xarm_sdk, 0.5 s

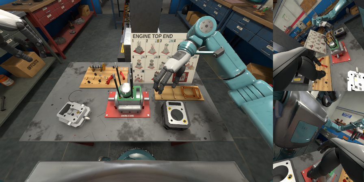R 400 -122 207, -36 11 -93, -48 83 29, 74, tips 15 2 125, 21 91 125, 4 91 125. L 431 315 328, 0 0 -100, -50 87 0, 11, tips 15 -28 125, 15 -65 126, 6 -43 74. Base. Head 0 55. Camera 181 0 496, 57 0 -82, 0 -100 0
right.set_servo_cartesian([399.9, -121.6, 207.2, 162.6, -14.1, -145.2])
right.set_gripper_position(656)
right.move_thumb(15.0, 2.2, 124.6)
right.move_index(21.3, 91.3, 125.3)
right.move_middle(3.9, 91.5, 125.1)
left.set_servo_cartesian([431.3, 315.4, 328.4, -179.8, -0.2, -149.9])
left.set_gripper_position(93)
left.move_thumb(15.0, -28.4, 124.6)
left.move_index(15.4, -64.7, 125.6)
left.move_middle(6.1, -43.2, 74.4)
base.move(0.0, 0.0, 0.0)
head.move(0.1, 54.9)

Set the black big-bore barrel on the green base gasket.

right.set_servo_cartesian([393.7, -151.9, 172.9, 161.8, -8.2, -124.4])
right.set_gripper_position(658)
right.move_thumb(15.2, 1.8, 124.4)
right.move_index(21.2, 90.8, 125.3)
right.move_middle(3.9, 91.9, 125.1)
left.set_servo_cartesian([431.3, 315.4, 328.0, -179.9, -0.2, -149.9])
left.set_gripper_position(94)
left.move_thumb(15.1, -28.5, 124.6)
left.move_index(15.3, -64.5, 125.5)
left.move_middle(6.0, -43.3, 74.6)
head.move(0.0, 55.0)
